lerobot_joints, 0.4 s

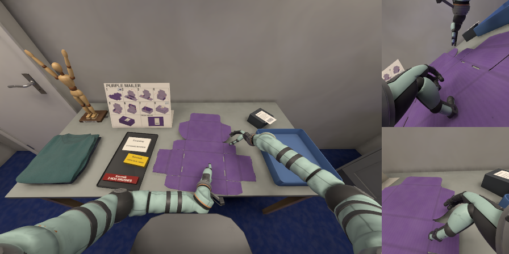R joints 29 45 -38 76 75 -33 58, 553 -237 78, 10 70 -70, 95 -28 -15, 66, tips 12 0 105, 18 79 106, 4 79 105. L joints 34 7 -85 82 -10 -82 127, 369 -99 13, 39 -21 -90, -91 8 -41, 26, tips 13 -13 90, 13 -67 91, 5 -36 63. Torso joints 327. Base. Head 0 45. Camera 96 -1 686, 67 0 -74, 0 -100 0
{"right_j1.pos": 29.2, "right_j2.pos": 45.4, "right_j3.pos": -38.5, "right_j4.pos": 76.2, "right_j5.pos": 75.0, "right_j6.pos": -33.1, "right_j7.pos": 58.0, "right_grip.pos": 82, "right_thumb_x.pos": 12.5, "right_thumb_y.pos": 0.0, "right_thumb_z.pos": 104.9, "right_index_x.pos": 17.8, "right_index_y.pos": 78.9, "right_index_z.pos": 105.5, "right_middle_x.pos": 3.5, "right_middle_y.pos": 78.8, "right_middle_z.pos": 105.1, "left_j1.pos": 33.9, "left_j2.pos": 6.9, "left_j3.pos": -84.6, "left_j4.pos": 81.8, "left_j5.pos": -10.1, "left_j6.pos": -81.9, "left_j7.pos": 127.5, "left_grip.pos": 33, "left_thumb_x.pos": 13.0, "left_thumb_y.pos": -12.9, "left_thumb_z.pos": 90.4, "left_index_x.pos": 13.4, "left_index_y.pos": -67.1, "left_index_z.pos": 90.9, "left_middle_x.pos": 5.4, "left_middle_y.pos": -36.4, "left_middle_z.pos": 62.7, "t1.pos": 326.7, "forward.pos": 0.0, "left.pos": 0.0, "turn_left.pos": 0.0, "pan.pos": 0.0, "tilt.pos": 45.0}

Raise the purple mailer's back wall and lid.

{"right_j1.pos": 27.1, "right_j2.pos": 43.4, "right_j3.pos": -33.3, "right_j4.pos": 71.5, "right_j5.pos": 68.8, "right_j6.pos": -29.3, "right_j7.pos": 69.4, "right_grip.pos": 82, "right_thumb_x.pos": 12.6, "right_thumb_y.pos": 0.1, "right_thumb_z.pos": 104.9, "right_index_x.pos": 17.8, "right_index_y.pos": 79.0, "right_index_z.pos": 105.4, "right_middle_x.pos": 3.0, "right_middle_y.pos": 79.4, "right_middle_z.pos": 105.2, "left_j1.pos": 33.6, "left_j2.pos": 5.8, "left_j3.pos": -85.5, "left_j4.pos": 78.3, "left_j5.pos": -12.2, "left_j6.pos": -80.4, "left_j7.pos": 129.3, "left_grip.pos": 35, "left_thumb_x.pos": 13.0, "left_thumb_y.pos": -9.7, "left_thumb_z.pos": 90.3, "left_index_x.pos": 13.2, "left_index_y.pos": -66.5, "left_index_z.pos": 91.2, "left_middle_x.pos": 5.7, "left_middle_y.pos": -36.4, "left_middle_z.pos": 62.8, "t1.pos": 325.7, "forward.pos": 0.0, "left.pos": 0.0, "turn_left.pos": 0.0, "pan.pos": 0.0, "tilt.pos": 45.1}
